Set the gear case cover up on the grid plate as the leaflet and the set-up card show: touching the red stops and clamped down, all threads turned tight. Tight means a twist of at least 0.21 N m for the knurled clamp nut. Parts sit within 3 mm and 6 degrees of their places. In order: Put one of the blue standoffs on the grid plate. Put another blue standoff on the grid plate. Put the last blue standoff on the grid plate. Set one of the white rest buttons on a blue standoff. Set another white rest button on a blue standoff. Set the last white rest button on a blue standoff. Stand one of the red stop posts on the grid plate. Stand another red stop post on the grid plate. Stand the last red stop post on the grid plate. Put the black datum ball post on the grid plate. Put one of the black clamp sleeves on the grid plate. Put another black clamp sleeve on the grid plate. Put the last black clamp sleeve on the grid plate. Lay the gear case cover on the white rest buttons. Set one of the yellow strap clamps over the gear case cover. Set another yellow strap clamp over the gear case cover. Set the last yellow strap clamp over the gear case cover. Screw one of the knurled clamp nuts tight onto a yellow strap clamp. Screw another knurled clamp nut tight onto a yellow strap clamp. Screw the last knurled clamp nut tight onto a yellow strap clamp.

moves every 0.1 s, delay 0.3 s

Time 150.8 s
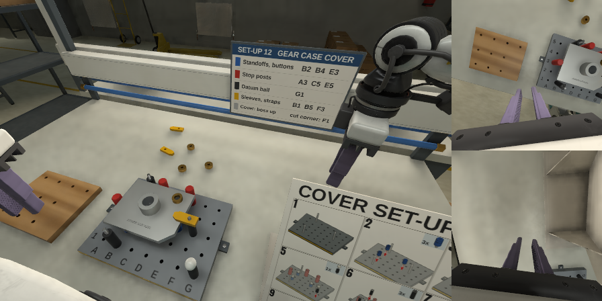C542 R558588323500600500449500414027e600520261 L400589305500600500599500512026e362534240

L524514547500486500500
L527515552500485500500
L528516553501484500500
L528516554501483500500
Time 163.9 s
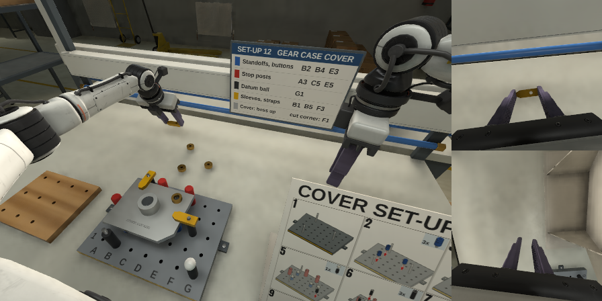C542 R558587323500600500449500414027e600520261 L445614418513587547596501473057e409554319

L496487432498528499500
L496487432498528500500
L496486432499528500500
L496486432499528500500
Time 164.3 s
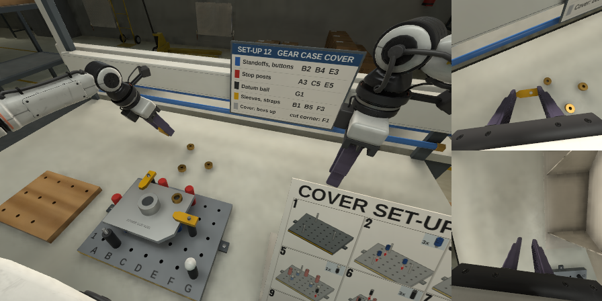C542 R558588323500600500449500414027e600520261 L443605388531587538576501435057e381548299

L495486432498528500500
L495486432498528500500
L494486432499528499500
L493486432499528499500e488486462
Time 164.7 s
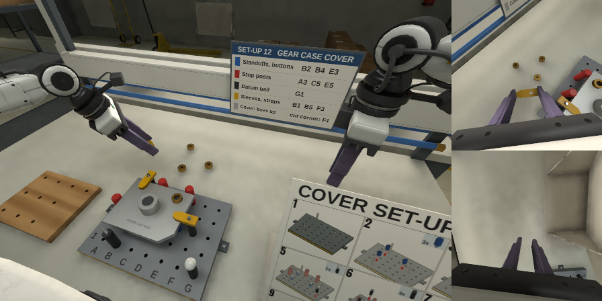C542 R558587323500600500449500414027e600520261 L441600362541588524549501413057e371542286

L493486432499528500500
L493486432499528500500
L493489434498527500500
L494500446498522500500
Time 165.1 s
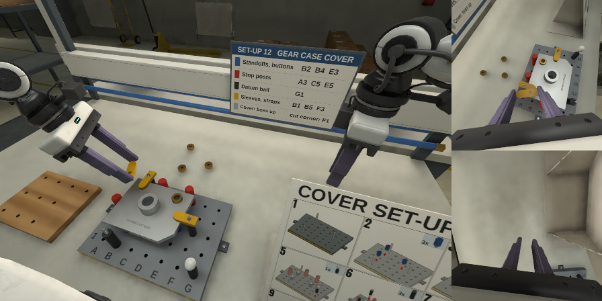C542 R558588323500600500449500414027e600520261 L438593329547588503504501400057e364533264

L496513461499516499500
L497522478499509499500
L499523492
L499515499500501501500
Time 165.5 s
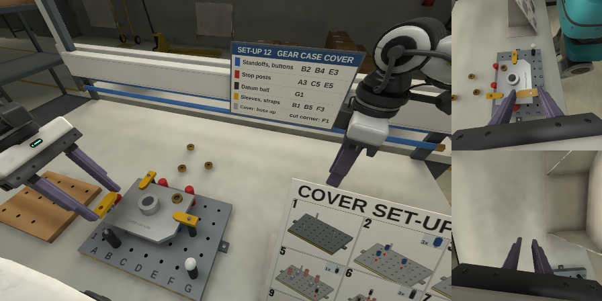C542 R558588323500600500449500414027e600520262 L435592307546588488474500403057e362530254

hold
L500500500
hold
hold
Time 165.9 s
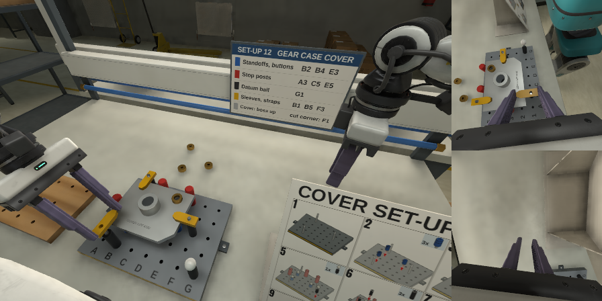C542 R558588323500600500449500414027e600520261 L435600303545588485469500405057e362529252

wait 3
L499502501500499499500
L499504502
L500505501
L500505500
L500505500
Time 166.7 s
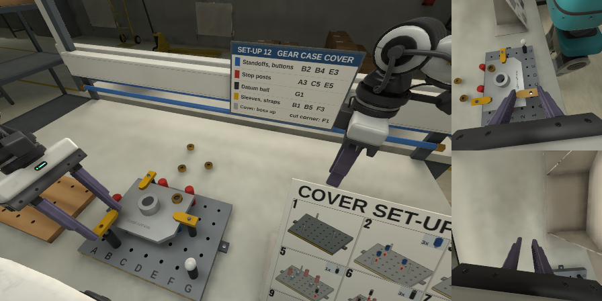C542 R558588323500600500449500414027e600520261 L434600304546588485470500405057e362529252

L500505500
L500506500
L500506500
L500505500
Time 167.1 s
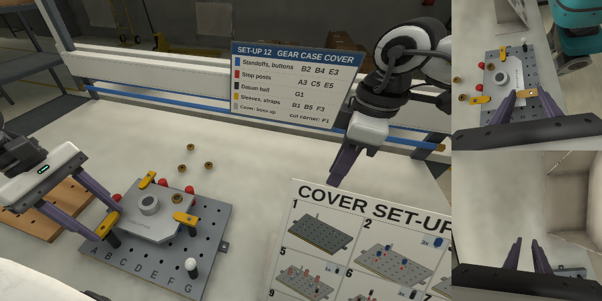C542 R558588323500600500449500414027e600520261 L434602304546588486470500405057e362529252

L500504500500500501510
L500502500500500501508
L500500500500500500500
hold
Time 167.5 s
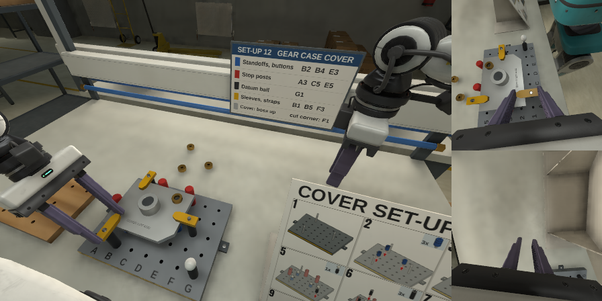C542 R558588323500600500449500414027e600520261 L434605304546588486470500405057e362529253

hold
hold
hold
hold
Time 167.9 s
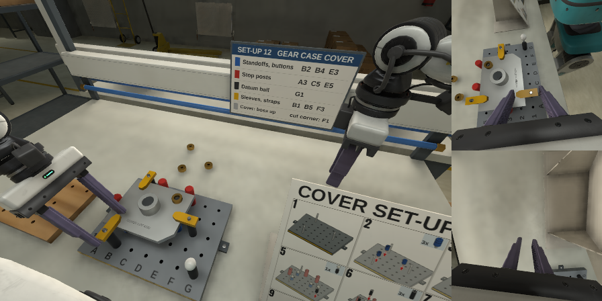C542 R558588323500600500449500414027e600520261 L434605304546588485470500405065e362529253

L500490500
L500479501
L503475508500497501500
L506477517501493502480
L511487532501486505500
L515497546501480507500
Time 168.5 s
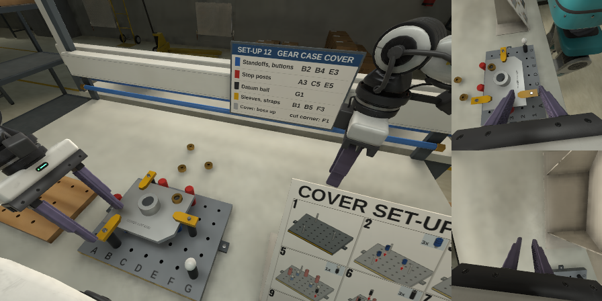C542 R558588323500600500449500414027e600520261 L435599304545588486471500404065e362529252

L518502554500477508500
L518503557500476509500
L518503556500475509500
L518503556499475509500
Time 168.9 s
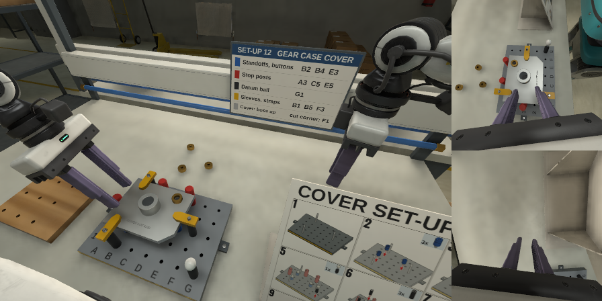C542 R558588323500600500449500414027e600520261 L441595323538592499498499400045e364533269

L518503556498475509500e535523557
L518503555498475508500e541516553
L517502555497475508500e546511549
L517502554496475508500e551505546
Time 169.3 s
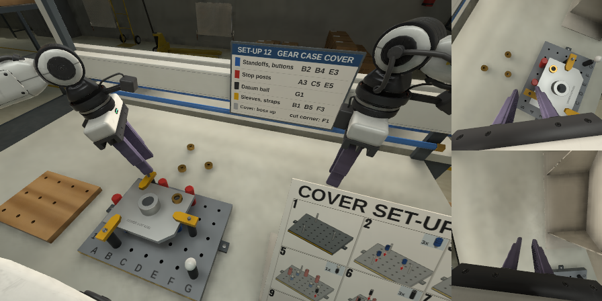C542 R558588323501600500449500414027e600520261 L449596348524597508535499406045e377545294

L518503554496475508500
L517505552496476508500
L515513545495479506500
L513521540496481505500
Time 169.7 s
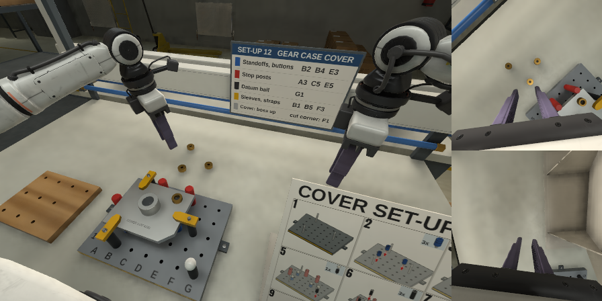C542 R558587323500600500449500414027e600520261 L457596372510599507567498426045e399547315

L510531533497485504500
L507542523499490503500
L503543513500494502500
L500534506
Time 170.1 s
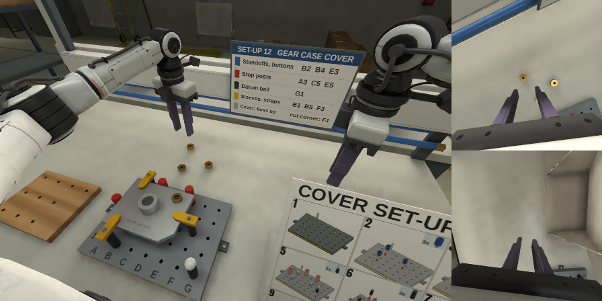C542 R558587323501600500449500414027e600520261 L463603387502600501584498446045e419547323

L498520502
L499508501
hold
hold
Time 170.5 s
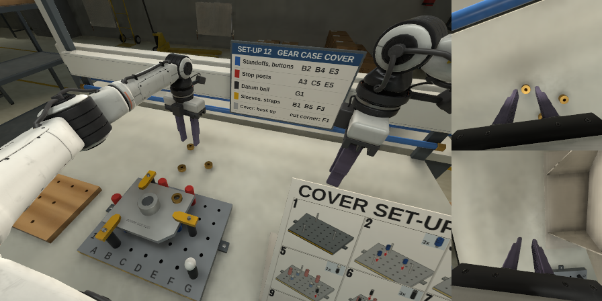C542 R558587323500600500449500414027e600520261 L464619392500600499588500453045e431552325

L499500500
hold
hold
hold
L499507500
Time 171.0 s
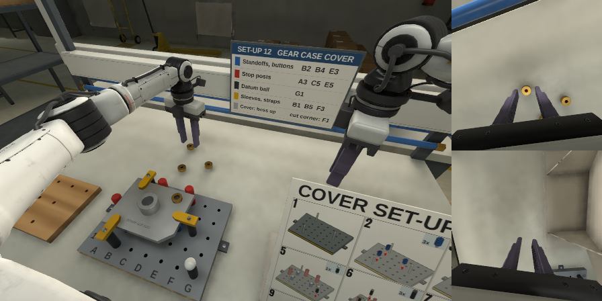C542 R558587323500600500449500414027e600520261 L464620392500600500588500453045e431553325

L499513500
L499513500
L500509500
L500506500
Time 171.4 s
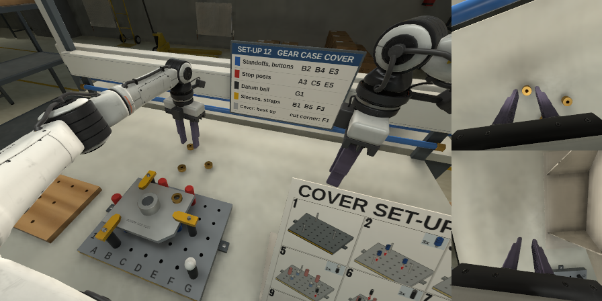C542 R558587323500600500449500414027e600520261 L464623392500600500588500453045e431554325

hold
L500500500
L500499500500500500460
L500500500500500500460
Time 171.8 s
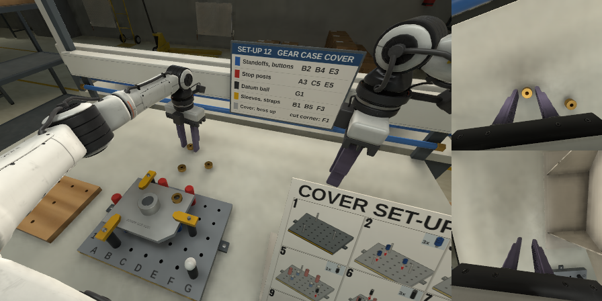C542 R558587323500600500449500414027e600520261 L464626392500600500588500453045e431555324

L500500500500500500460
hold
L500500500500500500472
hold
hold
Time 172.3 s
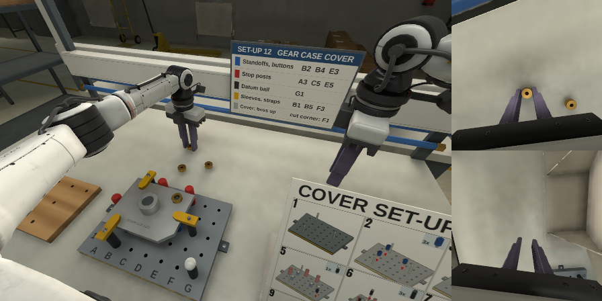C542 R558587323500600500449500414027e600520261 L464626392500600500588500453027e431555324

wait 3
L500489499500499500500
L499477497500496500500e491489501
L495474489500487500500e478490498
L492477479500477500500e468496495
L490482472499469500500e464500491
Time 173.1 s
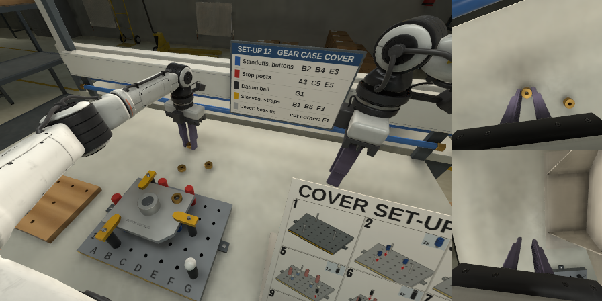C542 R558587323500600500449500414027e600520261 L464621392500600500589500455026e429553324

L489484469499465499500e465501490
L488485467499463499500e466501488
L488485467499462500500e470499488
L488485467498462499500
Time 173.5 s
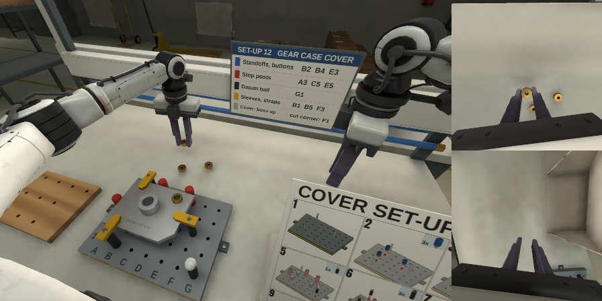C542 R558588323500600500449500414027e600520261 L460613382500600501599500490026e418552322

L488485467498463499500
L488485467499463500500
L489485467499462500500
L489485466499462500500
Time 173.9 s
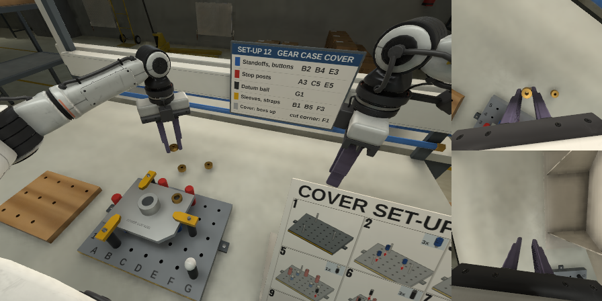C542 R558588323500600500449500414027e600520261 L454606366500600501586499551026e401552315

L488485467499463500500
L488485468499463499500
L489486469499464499500
L491492473499469500500e485492487
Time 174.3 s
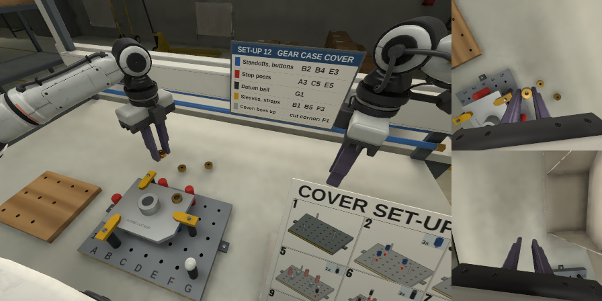C542 R558588323500600500449500414027e600520261 L449599352500600501545499589026e391551308

L494499480499477500500e488493489
L496509489499487500500
L498516496499495500500
L500512499
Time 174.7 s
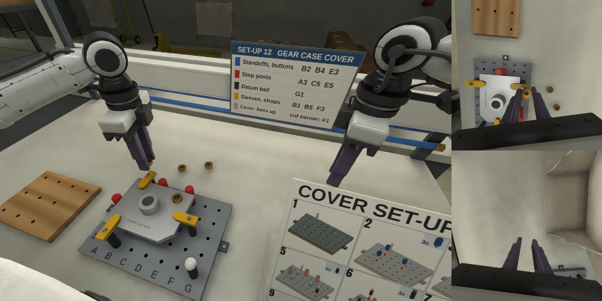C542 R558588323500600500449500414027e600520262 L446596341500600501504499600026e385548303

L500504500
hold
hold
hold
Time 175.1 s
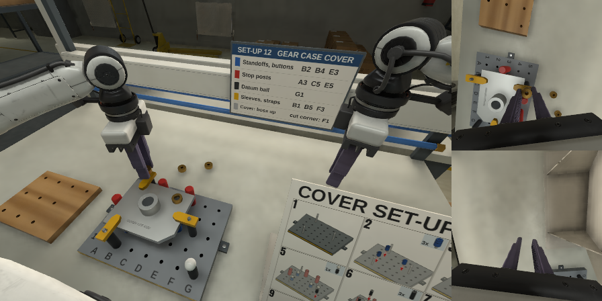C542 R558588323500600500449500414027e600520261 L445600339500600500497500600026e382549301

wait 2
L500500500
L501502500
L501503500
L500504500
L500504500
L500503500
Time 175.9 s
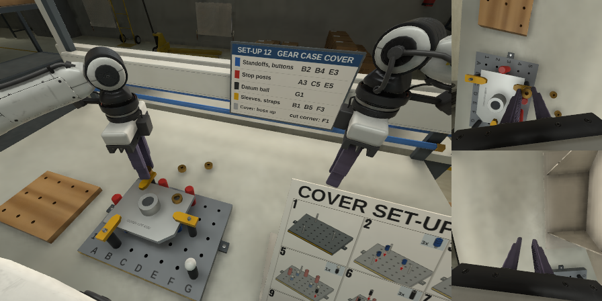C542 R558588323500600500449500414027e600520261 L445601339500600500497500600026e382549301

L500502500
hold
hold
L500501500500524499500
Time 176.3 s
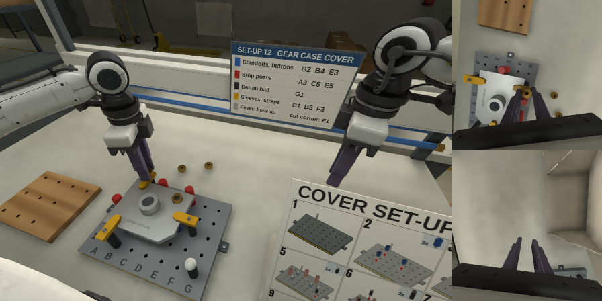C542 R558588323500600500449500414027e600520262 L445602339500600500497500600026e382549301

L500501500500548499500
L500501500500556500500
L500501500500556500500
L500501500500557500500
L500501500500557500500
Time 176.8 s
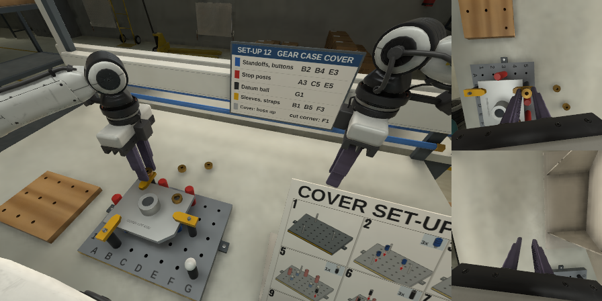C542 R558588323500600500449500414027e600520262 L445602339500600500532500595027e382549300

L500501500500557500500
L500501500500557500500e498497499
L501501500500557500500
L501501500500556500500
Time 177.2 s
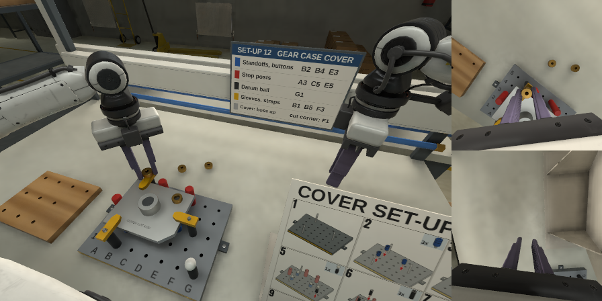C542 R558588323500600500449500414027e600520262 L445602339500600500596500528026e382550301

L501501500500557499500
L501501500500557500500
L501500500500557500500
L501500500500557499500
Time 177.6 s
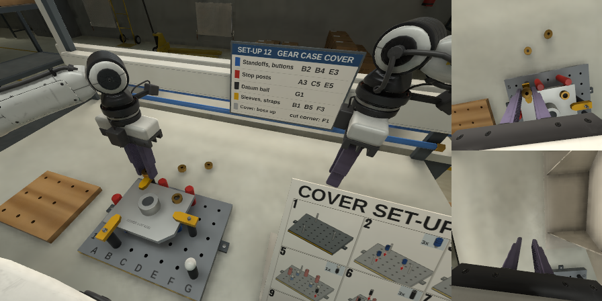C542 R558588323500600500449500414027e600520261 L445602339500600500584500446026e382549301

L501500500500557499500
L501500500500557499500
L501500500500556500500e499496500
L501500500500556500500
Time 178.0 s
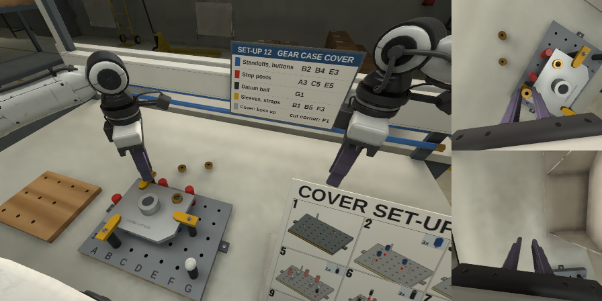C542 R558588323500600500449500414027e600520261 L445602339500600500513500401027e382549301

L501500500500557499500
L501500500500557499500
L501500500500557500500
L501500500500557500500
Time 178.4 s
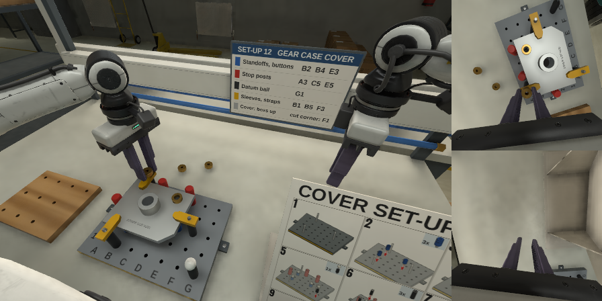C542 R558587323500600500449500414027e600520261 L445602339500600500433500425026e382548300

L501500500500557500500
L501500500500557500500
L500500500500557500500
L500500500500552500510
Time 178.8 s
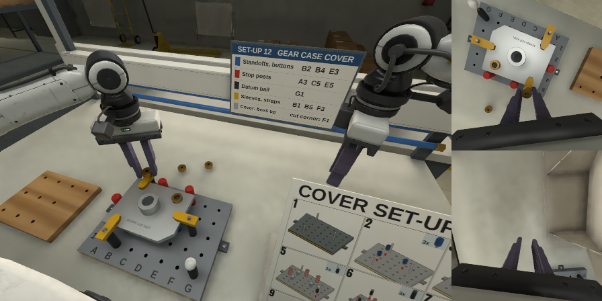C542 R558587323500600500449500414027e600520261 L445602339500600500400500492026e382548301

L500500500500532500508e500497500
L500500500500512500500
hold
hold
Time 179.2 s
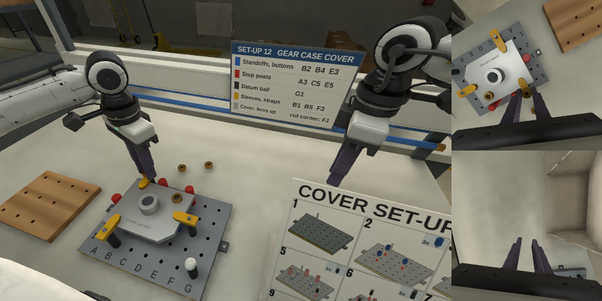C542 R558587323500600500449500414027e600520261 L445602339500600500427500568026e382549301

L500500500
L500500500500495500500
L500500500500475500500
L500500500500453500500
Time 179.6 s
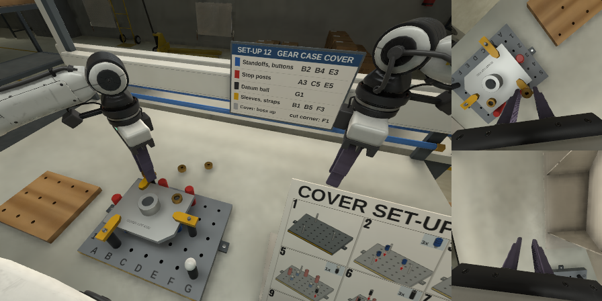C542 R558588323500600500449500414027e600520261 L445603339500600500435500576034e382548300

L500500500500443500500
L500500500500441500500
L500500500500441500500
L500500500500441500500e498498499
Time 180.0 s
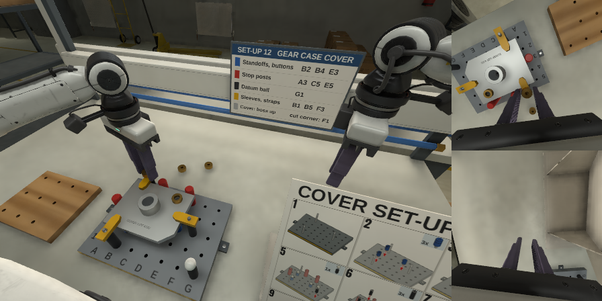C542 R558588323500600500449500414027e600520261 L445603339500600500412500547034e382549301

L500500500500441500500
L500500500500441500500
L500500500500441500500
L500500500500441500500
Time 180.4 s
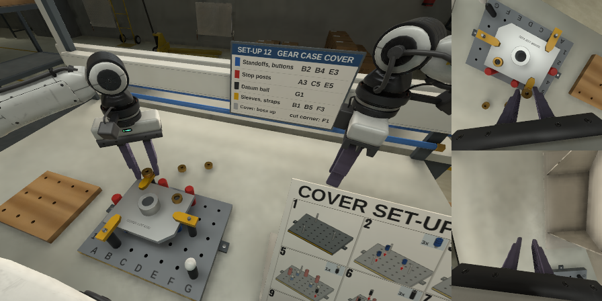C542 R558588323500600500449500414027e600520261 L445602339500600500408500460034e382548300

L500500500500441500500
L500500500499441500500
L500500500499441500500e501498501
L500500500500442500500
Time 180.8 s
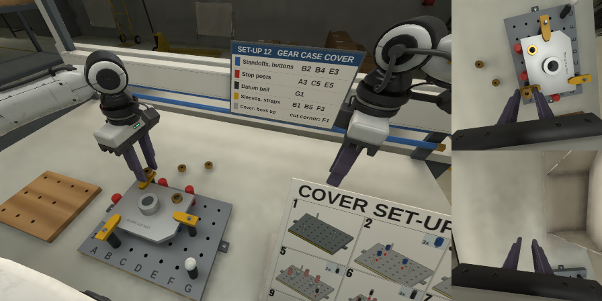C542 R558587323500600500449500414027e600520261 L445602339500600500474500404034e382549300

L500500500500442500500
L500501499500441500500
L500500500500441500500
L500499500500441500500
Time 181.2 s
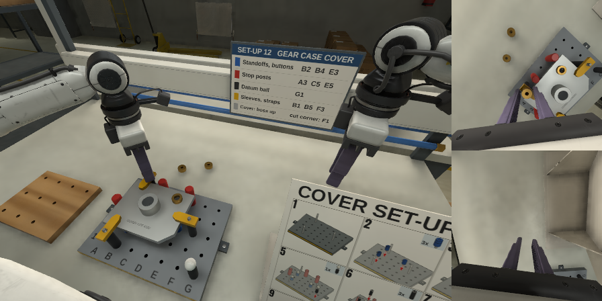C542 R558588323500600500449500414027e600520261 L445603339500600500567500426034e382549301

L500500500500441500500
L500501500500441500500e498498499
L500500500500441500500
L500499500500441500500
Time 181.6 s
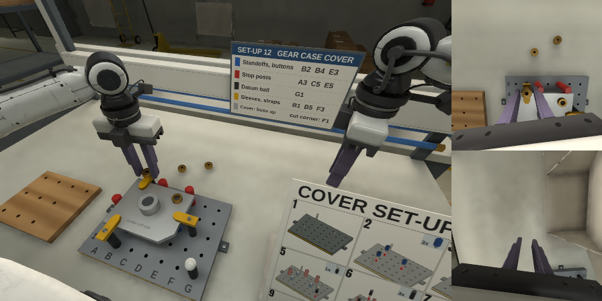C542 R558588323500600500449500414027e600520261 L445602339500600500600500495034e382549301

L500500500500441499500
L500500500500441499500
L500500500500441500500
L500500500500445500465
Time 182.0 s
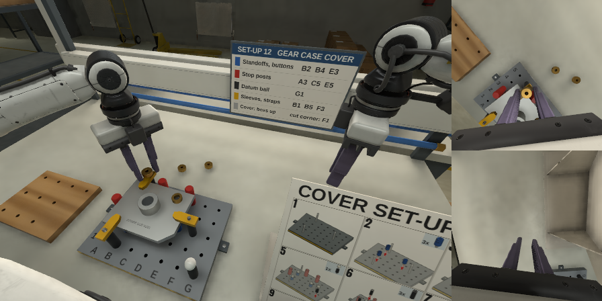C542 R558587323500600500449500414027e600520261 L445602339500600500557500582034e382549301

L500500500500466500500
hold
hold
L500500500500500500500
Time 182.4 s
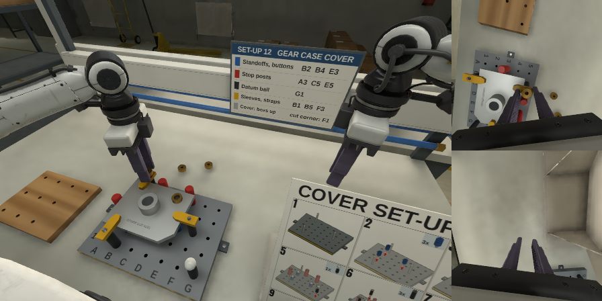C542 R558587323500600500449500414027e600520261 L445602339500600500479500598034e382550301

hold
hold
hold
L500500500500525500500e498496499
L500500500500550500500
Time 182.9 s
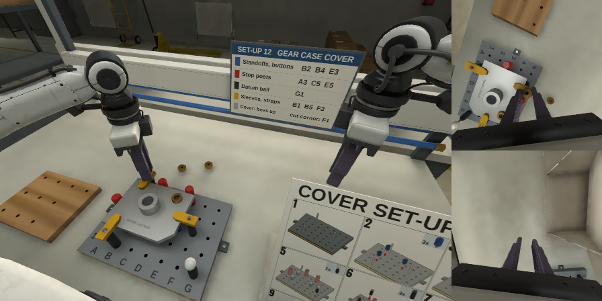C542 R558587323500600500449500414027e600520261 L445602339500600500475500597027e382550301

L500500500500558500500
L500500500500558500500
L500500500500559500500
L500500500500559500500
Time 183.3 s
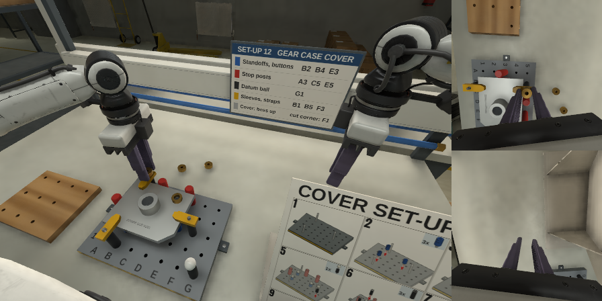C542 R558587323500600500449500414027e600520261 L445602339500600500523500597027e382549300

L500500500500559500500
L500500500500559500500
L500500500500559500500e501497501
L501500500500559500500
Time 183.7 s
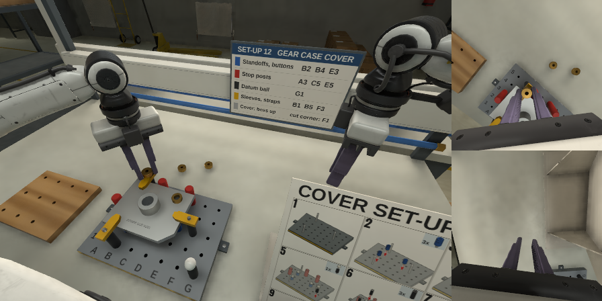C542 R558587323500600500449500414027e600520261 L445602339500600500594500533027e382549300

L501500500500559500500
L501500500500559500500
L501500500500559500500
L501500500500559500500
